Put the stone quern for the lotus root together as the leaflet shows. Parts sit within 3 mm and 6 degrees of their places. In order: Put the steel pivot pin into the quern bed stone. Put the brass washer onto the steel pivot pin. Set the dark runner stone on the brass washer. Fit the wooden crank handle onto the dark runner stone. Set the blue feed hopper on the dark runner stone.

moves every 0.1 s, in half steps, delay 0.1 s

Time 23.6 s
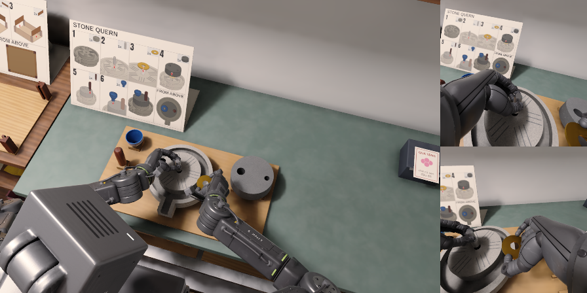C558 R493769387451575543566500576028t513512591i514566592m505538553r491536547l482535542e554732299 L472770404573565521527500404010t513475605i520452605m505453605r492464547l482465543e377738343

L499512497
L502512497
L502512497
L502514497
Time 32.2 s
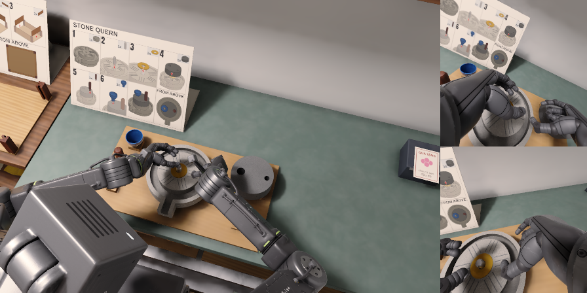C558 R496767400443574535573525564040t512503598i512576598m505536562r492534555l482533549e551730308 L476757401585553506526468409034t513484605i520438606m505438605r492467555l482467550e377733350

R601478497487522539500e555468466 L602494507464486489500
R601478497486522541500 L602498507466486490500
R599478496486522541500 L601502509466486490500
R599478496486522541500 L601504509466486490500e610494520
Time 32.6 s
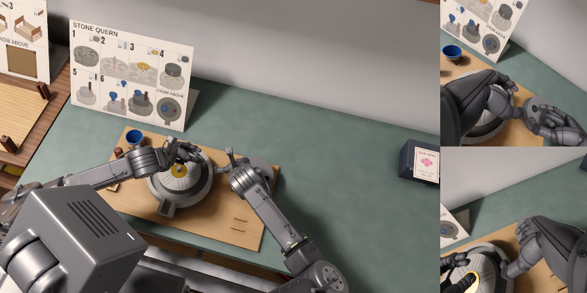C558 R512764400432563538572546552040t512503598i512576598m505536562r492534555l482533549e559725302 L493756402588548502530449420034t513484605i520438606m505437605r492467555l482467550e395735354

R598478495485524538500 L599504508466486490500
R596478497485522538500 L595504508466486490500
R589480497488520535500 L584504506469488492500
R579482498490518531500 L572502505474490493500
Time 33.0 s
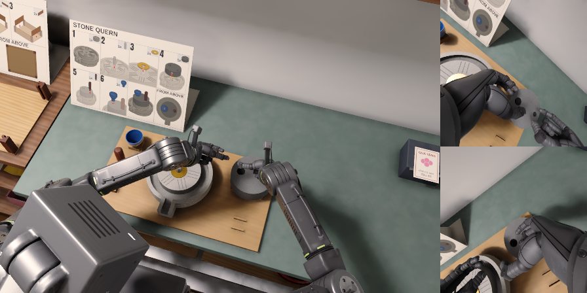C558 R528760399425551542565565539040t512503598i512576598m505536562r492534555l482533549e564721297 L509757404590544500532433434034t513484605i520438606m505437605r492467555l482467550e412733356

R560486498491516525500 L554502504480492494500
R544488497494512520500 L538500503484494495500
L522500499
R511496498
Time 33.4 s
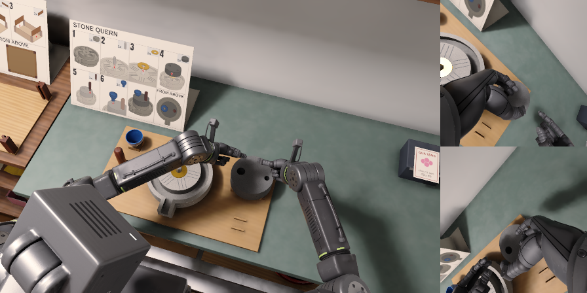C558 R537758399422542546559575531040t512503598i512576598m505536562r492534555l482533549e566720296 L518757405591541498533425443034t513484605i520438606m505437605r492467555l482467550e420732356

hold
L498498499
hold
hold
hold
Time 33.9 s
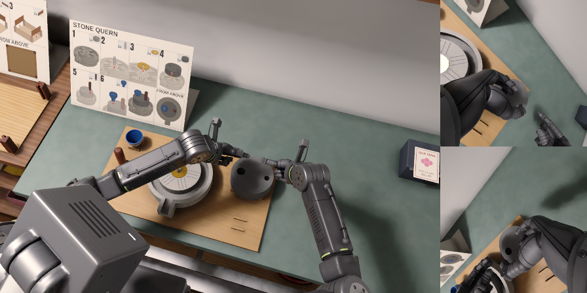C558 R539758399422541547557576530040t512503598i512576598m505536562r492534555l482533549e566720295 L520758405591541498533424444034t513484605i520438606m505437605r492467555l482467550e422731356

hold
R494498498 L493498500
hold
hold
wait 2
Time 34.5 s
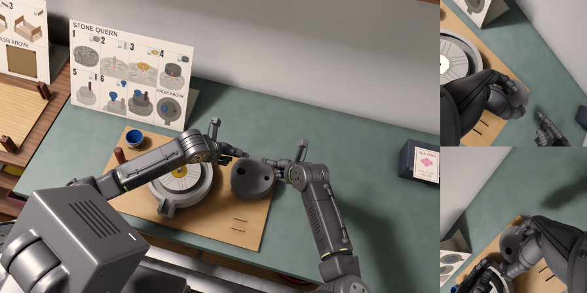C558 R539758399422541547557576530040t512503598i512576598m505536562r492534555l482533549e566720296 L519757405591540498533424444034t513484605i520438606m505437605r492467555l482467550e421731356

hold
Rt513507502i501507501m500500505r500500501
Rt536525499i503519500m499509526r500498513l501498505
Rt546545488i506534491m497545542r497519539l497505524
Rt534559473i507532487m498582523r494562540l490535537
